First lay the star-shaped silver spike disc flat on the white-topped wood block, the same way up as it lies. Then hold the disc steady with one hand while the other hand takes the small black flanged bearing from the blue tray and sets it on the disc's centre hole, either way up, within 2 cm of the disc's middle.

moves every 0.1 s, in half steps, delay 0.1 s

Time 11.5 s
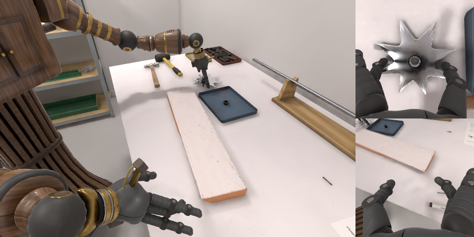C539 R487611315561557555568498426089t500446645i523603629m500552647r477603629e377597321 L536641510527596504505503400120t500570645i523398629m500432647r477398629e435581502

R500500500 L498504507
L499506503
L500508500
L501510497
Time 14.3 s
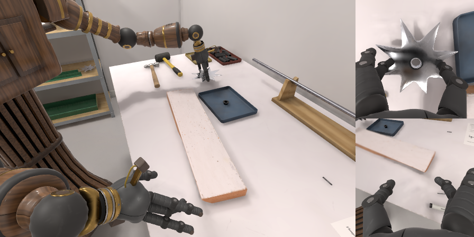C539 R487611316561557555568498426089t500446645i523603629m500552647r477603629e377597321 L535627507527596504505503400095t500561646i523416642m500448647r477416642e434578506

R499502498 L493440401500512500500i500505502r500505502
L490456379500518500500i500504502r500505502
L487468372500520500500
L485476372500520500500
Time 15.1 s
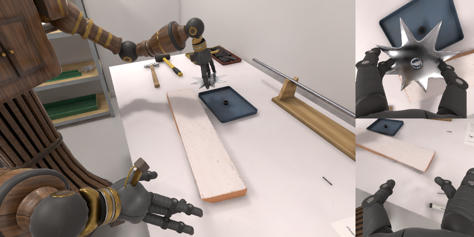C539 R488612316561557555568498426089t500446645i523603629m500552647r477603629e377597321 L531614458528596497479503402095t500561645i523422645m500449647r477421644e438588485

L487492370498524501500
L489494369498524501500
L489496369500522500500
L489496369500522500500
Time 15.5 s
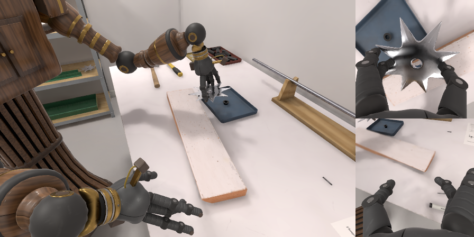C539 R488612315561557555568498426089t500446645i523603629m500552647r477603629e377597321 L529613425526596492460503408095t500561645i523422645m500449647r477421644e440592457

L487498370500524500500
L484498373500524500500
R498496501 L485500372499524498500
R499498498 L489504369497524499500
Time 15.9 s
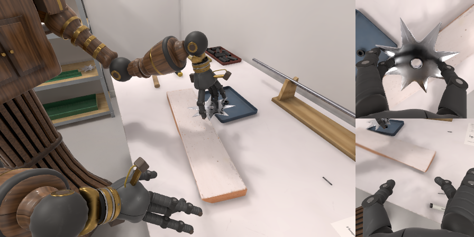C539 R487611316561557555568498426089t500446645i523603629m500552647r477603629e377597321 L526613397525596488444503417095t500561645i523422645m500449647r477421644e439589435

L490508366498524501500
R499500498 L491512368500522500500
L488518373499522498500
R498498501 L489526388499518498500
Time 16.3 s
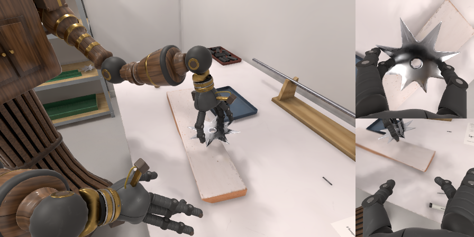C539 R488612315561557555568498426089t500446645i523603629m500552647r477603629e377597321 L525616371522596484432503427095t500561645i523422645m500449647r477421644e438582422

L490538411498512501500
L493548441498506501500
L496550470
R499498504 L499542492
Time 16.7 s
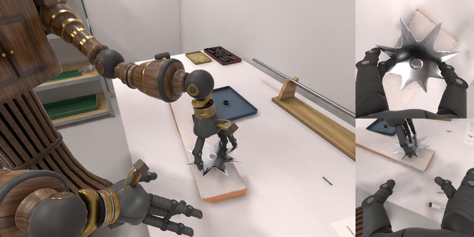C539 R487612315561557555567498426089t500446645i523603629m500552647r477603629e377597321 L523626352520596482426503433095t500561645i523422645m500449647r477421644e439572411

L500532500
L501522504
L501514504
L501506504
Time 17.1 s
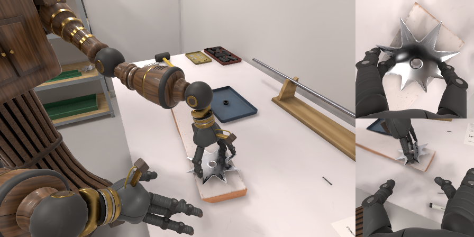C539 R488612316561557555568498426089t500446645i523603629m500552647r477603629e377597321 L523632352520596482426503433095t500561645i523422645m500449647r477421644e440570410

L499502503
hold
hold
L497504499t500489501m500515500r500501501
Lt500496500m500505500
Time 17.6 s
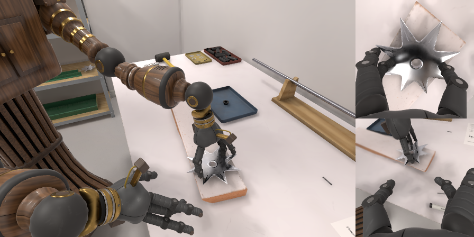C539 R487612316561557555568498426089t500446645i523603629m500552647r477603629e377597321 L523633352520596481426502432095t500561645i523422645m500449647r477420644e440570411

L498504501t500501500m500499500r500501500
Lt500503500m500498500r500501500
L500502500502500499500t500504501m500497501
R500498500 Lt500504501m500497500
Lt500504501m500497500
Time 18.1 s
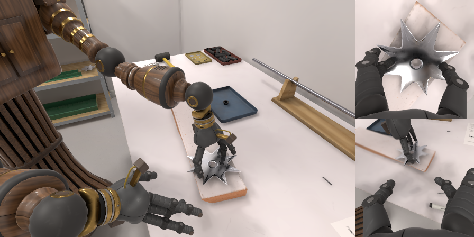C539 R487612316561557555568498426089t500446645i523603629m500552647r477603629e377597321 L523633352520596482426503432102t500565645i523422645m500445647r477420644e440569411

hold
L498502501t500498500i500476484m500503500r500477485
L498490501t500490499m500511499
L498474501i500480486
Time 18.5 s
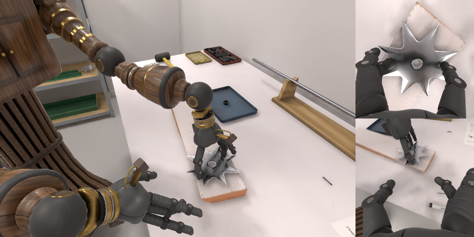C539 R487611315561557555568498426089t500446645i523603629m500552647r477603629e377597321 L523632352520596482426503432104t500566646i523411639m500445647r477409638e440570411

L502448506t500500499m500504500
L506432517499500498500t500503501i500498499m500503501r500499500
L513432546497498497500t500493502i500505504m500514500r500506505
L520442575496496495500t500500499i500499500m500501500r500501500
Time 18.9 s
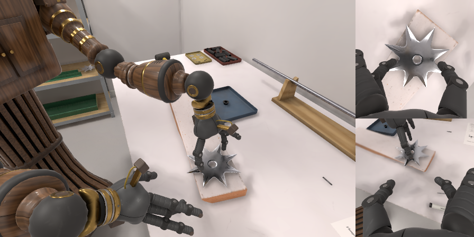C539 R487611315561557555568498426089t500446645i523603629m500552647r477603629e377597321 L524621355522596481426503432094t500564646i523398629m500453647r477397629e439574413

R504502507 L529460600494492489500t500492499m500507500r500499499
R509504514 L532476616491488484500t500487499m500511500
R518508522 L532490622488488483500m500512500
R526512527 L532498618488488483500t500487500m500505500
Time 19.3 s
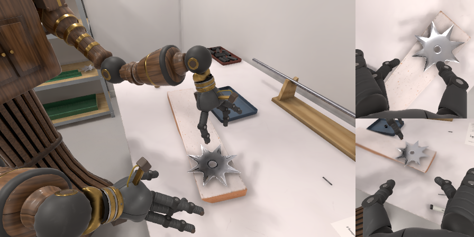C539 R489612318561557555568498427089t500446645i523603629m500552647r477603629e378596323 L530613378532592478432506427072t500554645i523398629m500464647r477401632e438587429

R537520534 L535504615488488483500t500489500m500504500r500497497
R543522541 L534508617488486483500t500491500
R540522544 L534510622488486483500t500492500
R532518540 L532510622488486483500t500489500
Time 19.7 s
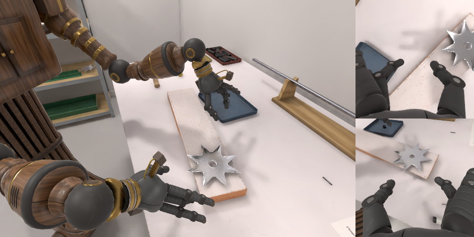C539 R497617326561557555568499426089t500446645i523603629m500552647r477603629e384593328 L538614404546585473440507420055t500542645i523398629m500470647r477400632e436596452

R525518530 L533512620487486481500t500496499i500501501m500507498r500498498
R518516522 L533514620487486481500i500499500m500500499r500497497
R512514511 L533518620487486481500t500498499m500501499
R506510504 L532522618487488481500t500496500m500497501
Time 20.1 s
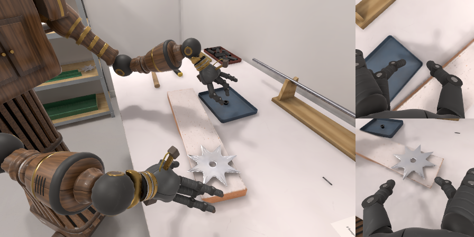C539 R502621331561557555568498427089t500446645i523603629m500552647r477603629e387592331 L544617427558576472449507414045t500536645i523397629m500473646r477401633e433597471

L528526605491490484500
R498500501 L522530585492490488500
L515536558m500499500
L509540533
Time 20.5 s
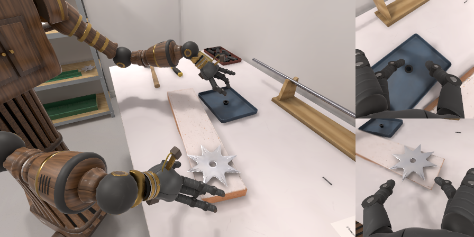C539 R503622332561557555568498426089t500446645i523603629m500552647r477603629e387591331 L551623452570566471458506410044t500532645i523398630m500470647r477401633e428595490

L504534513
R498500501 L499524504
R498498501 L498512501
hold
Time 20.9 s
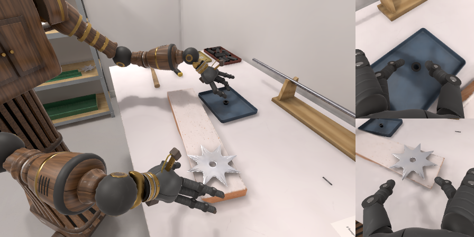C539 R502622332561557555568498426089t500446645i523603629m500552647r477603629e387591331 L552630454570566471457506410044t500532645i523398630m500470647r477401633e428595489

R503500501 L500500500
hold
L499498503
hold
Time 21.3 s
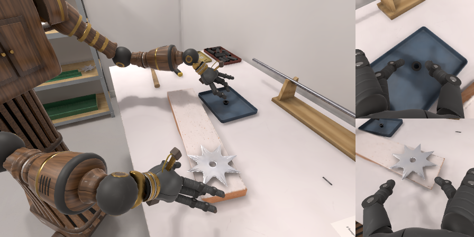C539 R503622332561557555568498426089t500446645i523603629m500552647r477603629e387591331 L552630454570566472458506410044t500532645i523398630m500470647r477401633e428595489

R499500503 L499500498
R502508506 L501508496
R509516514 L503516495
R515524520500502500500 L501526497
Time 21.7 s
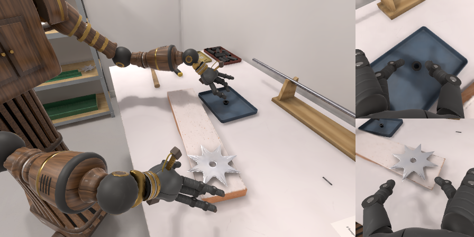C539 R503624333561557555568498426089t500446645i523603629m500552647r477603629e388591332 L552631454570566472458506410044t500532645i523398630m500470647r477401633e428596488

R519528525t500504499m500496499 L500532500
R521528525 L500532500
R519522521t500502500m500500499 L500528500
R515516514t500505500i500498502m500495500r500498502 L500520500
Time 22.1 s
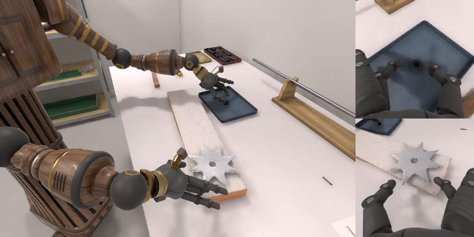C539 R508630338561557554567498426082t500449645i523603629m500549646r477603629e391588334 L553638454570566471458506410044t500532645i523398630m500470647r477401633e428597486

R511512509t500503500i500499500m500494500r500499500 L498514501
R508506506t500510500 L498508501
R504504505m500495500 L498504501
Rm500495500
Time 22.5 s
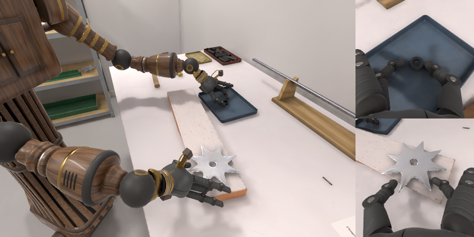C539 R510632340561557554567498426074t500453645i523600631m500544646r477600631e393586334 L553641454570566472458506410044t500532645i523398630m500470647r477401633e427597485

Rt500498500i500503497m500495500r500503497 L500500500
Rt500502500i500501500m500488500r500501500
Ri500498502m500489499r500498502
R500498500t500505499i500496503m500490499r500496503 L500500500
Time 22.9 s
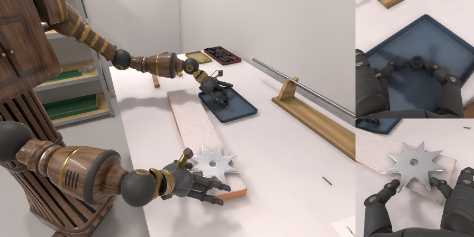C539 R510632341561557554567498426066t500456645i523598633m500539646r477598633e394586335 L552641454570566472458506409044t500532645i523398630m500470647r477401633e427597485

R499500498t500507499i500495504r500495504 L503500495t500498500i500499499m500502500
R499500496i500495504r500495504 L506498492t500497499i500500499m500505499r500497497
Rm500495500 L507498489t500496499i500503502m500507498r500500499
Rt500502500i500499500m500503500r500499500 L506496492t500495499i500504503m500507498r500502501
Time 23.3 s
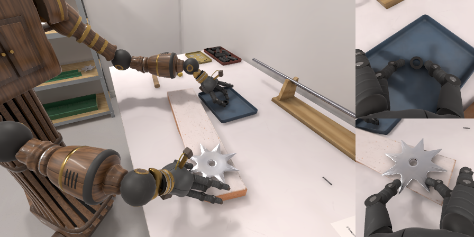C539 R510632340562557554567498426051t500462644i523593637m500530646r477593637e393586334 L553641453570566471458506410040t500530644i523400631m500473646r477402633e428597484

Ri500502498m500505501r500502498 L501498497i500504503m500506499r500502502
R499500503t500499501i500504497m500506501r500504497 L499500503t500496501i500493494m500502502r500493494
Ri500507495r500507495 Lt500490501m500508502
Ri500508494m500503500r500508494 Lt500490501r500492493
